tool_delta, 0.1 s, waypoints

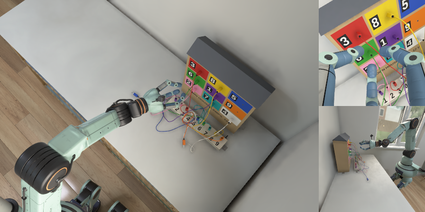R 86 996 472, 87 19 46, 15 79 -60, 30, tips 0 -23 147, 20 11 147, -20 12 146. Base. Camera 1284, 1 92 38, 100 -1 0

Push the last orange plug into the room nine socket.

R518542459469500517501t500500500i500500500m500500500 B500499500
